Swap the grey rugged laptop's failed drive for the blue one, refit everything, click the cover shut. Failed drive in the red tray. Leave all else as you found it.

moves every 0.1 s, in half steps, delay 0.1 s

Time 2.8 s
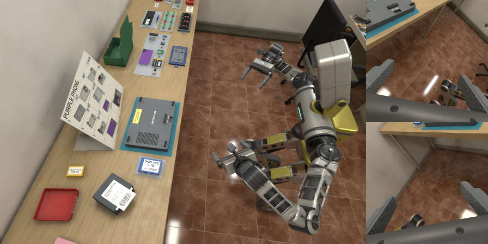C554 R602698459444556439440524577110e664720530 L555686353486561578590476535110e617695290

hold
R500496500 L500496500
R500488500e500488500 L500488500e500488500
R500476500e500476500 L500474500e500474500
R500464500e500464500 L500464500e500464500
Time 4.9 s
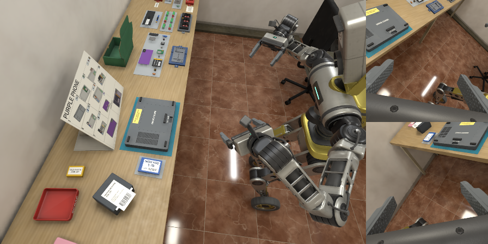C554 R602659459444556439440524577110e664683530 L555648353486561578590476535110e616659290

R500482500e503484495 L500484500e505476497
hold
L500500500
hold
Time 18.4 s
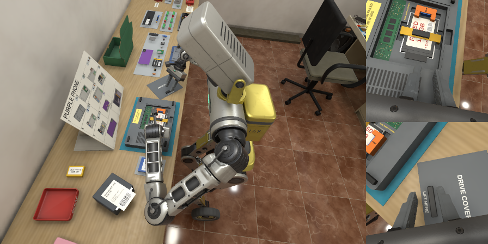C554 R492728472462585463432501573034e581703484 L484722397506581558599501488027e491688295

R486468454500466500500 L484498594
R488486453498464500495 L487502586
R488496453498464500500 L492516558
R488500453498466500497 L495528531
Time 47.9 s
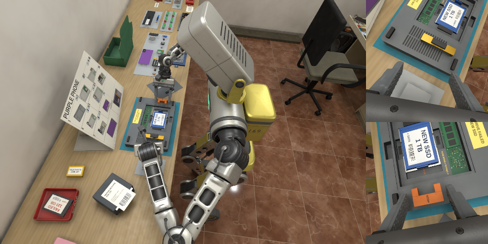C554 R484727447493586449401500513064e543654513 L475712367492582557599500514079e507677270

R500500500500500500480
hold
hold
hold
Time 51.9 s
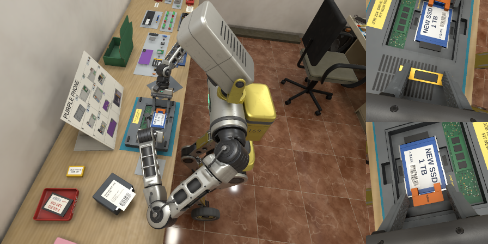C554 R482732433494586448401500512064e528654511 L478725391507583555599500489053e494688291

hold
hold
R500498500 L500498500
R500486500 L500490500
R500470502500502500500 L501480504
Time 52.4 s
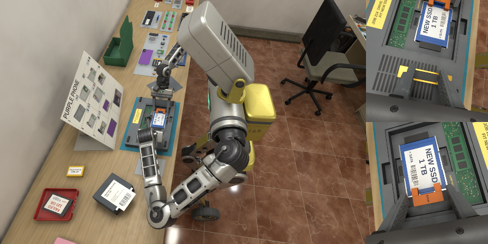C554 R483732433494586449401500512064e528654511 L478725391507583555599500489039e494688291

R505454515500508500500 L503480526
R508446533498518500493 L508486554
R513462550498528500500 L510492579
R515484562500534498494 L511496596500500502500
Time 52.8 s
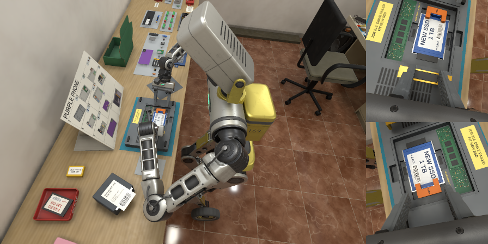C554 R484722438489585449402500521057e537653513 L479722398507583555599499489039e491688296

R516494566500536500500 L512502599
R516498568498536500494e598514493 L510510592
R516502568498536500500e593516487 L507522560
R516502568500536500494e588516482 L503532528
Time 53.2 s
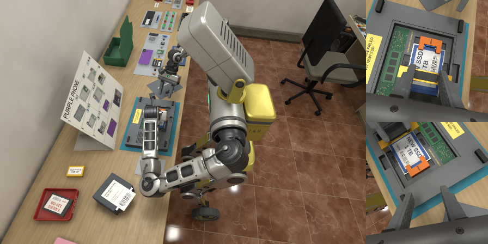C554 R487720452475585453412500547046e559655513 L481723419506583555599500488039e485690316

R516500566500536500500e579512478 L501522508
R516500568500536500494e573508475
R516510568500536500500e564506474 L500500500
R515518562500532500500
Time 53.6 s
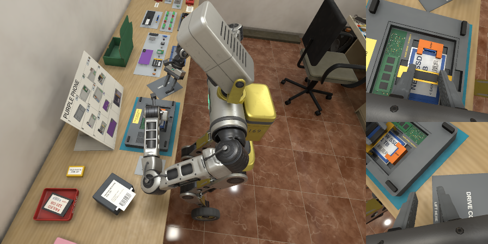C554 R491721467463584461427500569034e577657509 L481727421506583556599500489039e485692319

R512528543500522500500
R506536521500512500500
R501524508
R500508502
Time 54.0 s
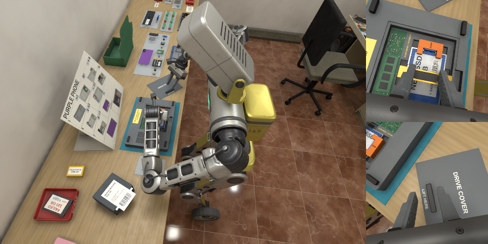C554 R493727475458584466438501579034e583658506 L481727421506583556599500489039e485693319

hold
hold
L500510500
L500518500
L500518500
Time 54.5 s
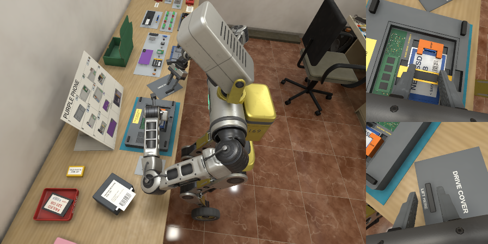C554 R493727475458584466438500579034e583657506 L481727421506583555599500489039e486693319

L500512500
L500510498
L500510498
L500512500
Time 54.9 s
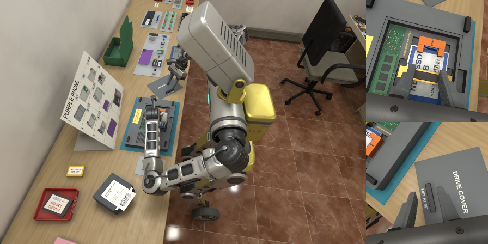C554 R493727475458584466438500578034e583657506 L481730420506583556599500489039e487694319

L500516500
L500522500
L500530500
L500530498498500498500
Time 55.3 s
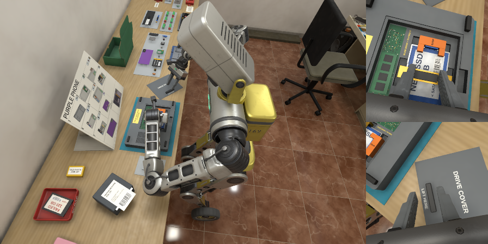C554 R493727475458584466438500578034e583657506 L481731421506582557599501488039e487694319

hold
hold
hold
R494514503 L500528500
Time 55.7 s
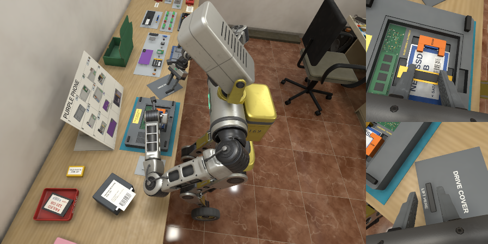C554 R493727475458584467438500578034e583657506 L481731421507581558599500488039e487695318

R492528503
R494536503
R498538502
R500528502
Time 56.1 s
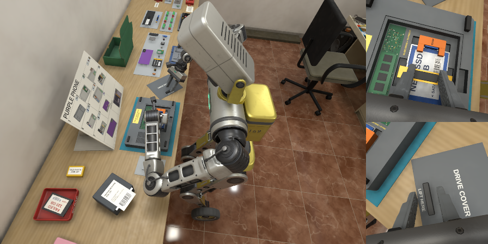C554 R492733475458584466438500578034e580657507 L481731421507581558599500488039e487695318

R498516502e487490506
R498508500
R498504500
hold
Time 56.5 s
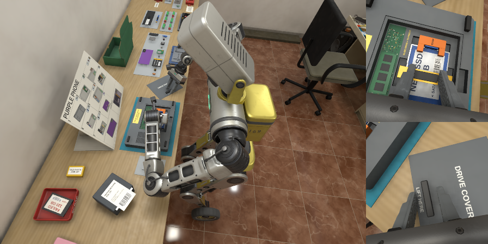C554 R492736475458584467438500578034e577656509 L481731421507581558599500488039e487695318

R498500502500500500466
hold
hold
hold
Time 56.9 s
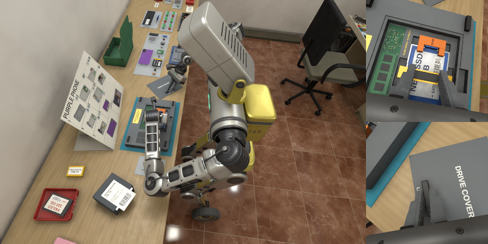C554 R492736475458584467438500578011e577656508 L481731421507581558599500488039e487695318

R498500500 L500526500494500499515
R498492500 L500518500
R500480498500498500500 L500508500
R499460484500494500500 L504502499
R498444466500488500500 L502494500
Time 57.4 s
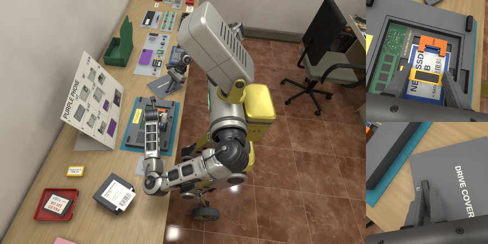C554 R492734475458584466438500578011e578656508 L481731421507582556599500489053e487695319

R496446442500478500500 L502482500
R494456422500468500500 L500470498
R494474408500464500500e441500521 L497458484500498500500
R493492404500464500500e421504522 L493450463500494500506
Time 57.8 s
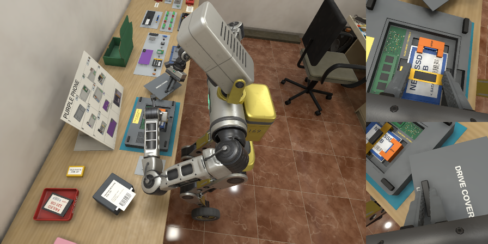C554 R491723464464584460426500567011e576655509 L481728420507583555599500488054e486693319

R495500403500462500500 L492456434502490500500
R495500405500462500500 L488470411502488500505
R495500405500464500500 L486480399500486500500
R495500405500464500500 L488482397500486500506
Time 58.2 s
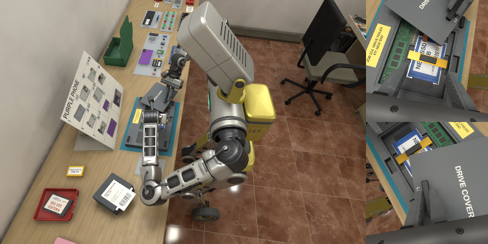C554 R490722443477585452410500544011e556654514 L479719407503582557600500495064e487689306

R496500407498464500500 L488482397500486500500
R495502414498466500500 L488484399500486500505
R497512438500474500500e408496476 L486484401500486500500
R500520464500484500500e442498480 L487484407502488500500
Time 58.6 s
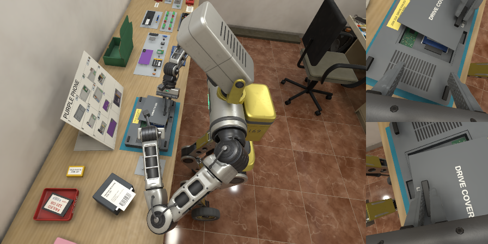C554 R489722423490584447402501519011e529654511 L477715385496582557600500506075e496685285

R499514486 L491488426502490500500
L493492450500494498500
L498496476
R498500500 L499500492500498500500
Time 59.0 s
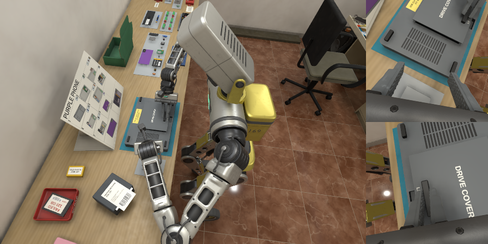C554 R489725418494584447401501512011e521654508 L474712368492582557599500514075e507678272

hold
R500500500
hold
R502506500
R502512500
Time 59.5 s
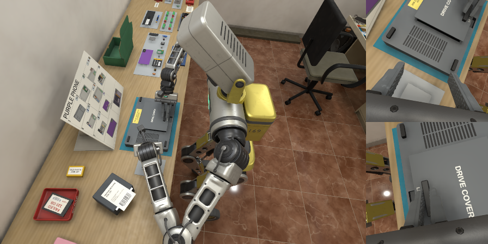C554 R489725418494584447401501512011e521654508 L474712367492582557599500514075e507678271

R500514500
R500512500
R500510500
R500508500500500500515
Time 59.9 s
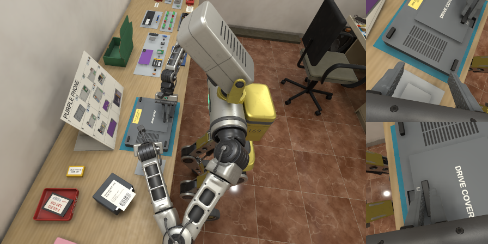C554 R489728418494584447401501512011e521655508 L474712367492582557599500514075e507678271

hold
hold
hold
R500498500
R500488500
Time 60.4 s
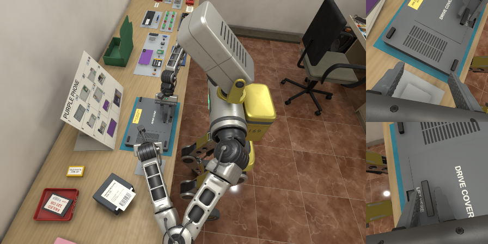C554 R489729418494584447401501512026e520655508 L474712367492582557599500514075e507678271

R500476500
R496476501
R486484501
R466494502500500502500
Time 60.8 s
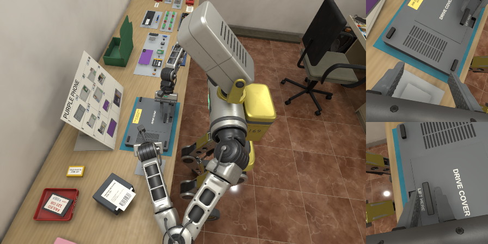C554 R488724418494584447401501512026e521654508 L474712367492582557599500514075e507678271

R446500504
R444508504
R456516504e471498485
R476520502
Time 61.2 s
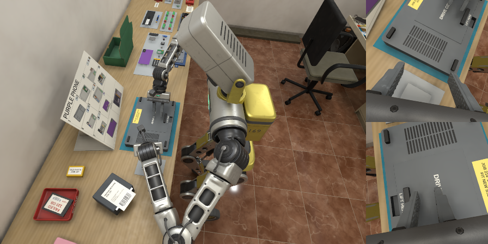C554 R478725418494584447401500512026e517654506 L474712367492582557599500514075e507678271

R492520501
R500522500
R502524500
R500522500
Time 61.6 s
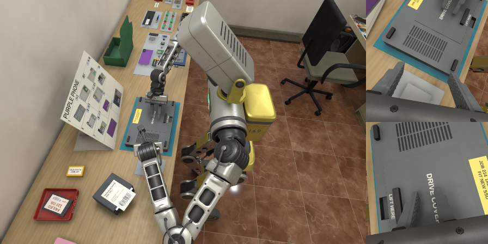C554 R476729418493584447401500512026e514654505 L474712367492582557599500514075e507678271

R500530500
R500532502
hold
R500530500
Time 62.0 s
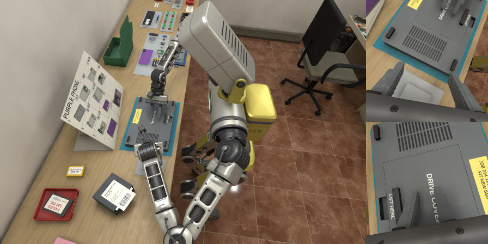C554 R476729419493584446401499512026e514655505 L475712367492582557599500514075e507678271

hold
R500526500
R500512500
R500494500
R500476500
R501460504500500502505
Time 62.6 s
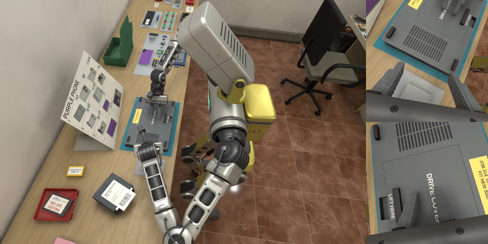C554 R476729419494584447401500512026e514655505 L474712367492582557599500515075e507678271

R505458526500502500500
R509460549498506500512
R515468574498510500500
R519478592498514500511
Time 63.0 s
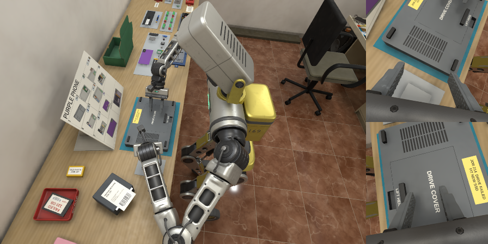C554 R477721424492584447401500514042e523652509 L474712367492582557599500514075e507678271

R518482600498514500500
R518484602498514500511
R520484600498514500500
R520484598498514500511e594514493
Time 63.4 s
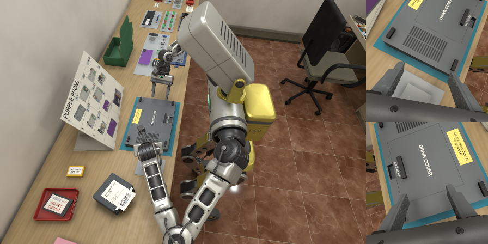C554 R481716445486583446403499524064e547653514 L474712367492582557599500514075e507678271

R517486596498512500500e584518491
R516486591498512500504
R515490572498510500500
R509494549500506500500
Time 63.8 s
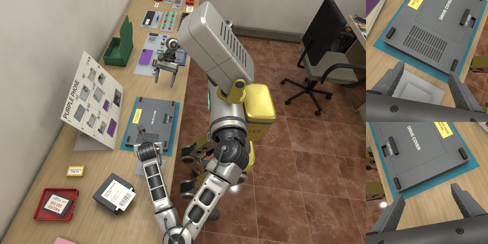C554 R485712466480582446406499534079e566656512 L474712367492582557599500514075e507678271

R502496524
R501500508500502498500
hold
R500500500500500500500
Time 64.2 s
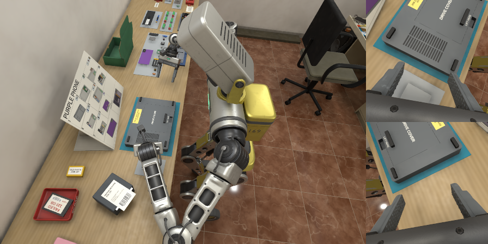C554 R487711473479582447407500537079e569657511 L474712367492582557599500514075e507678271

hold
hold
hold
hold
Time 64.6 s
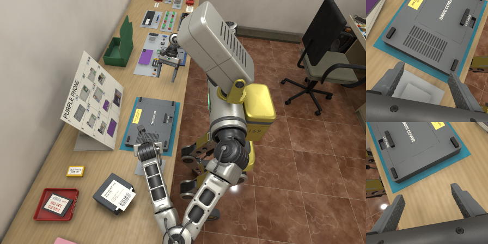C554 R487711473479582447407500537079e569657511 L474712367492582557599500514075e507678271

hold
hold
hold
hold
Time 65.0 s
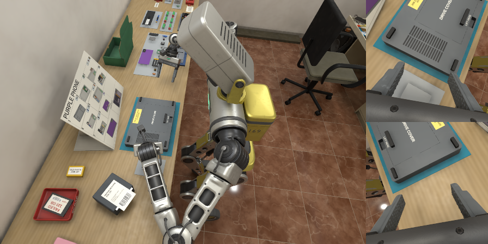C554 R487711473479582447407500537079e569657511 L474712367492582557599500514075e507678271

done
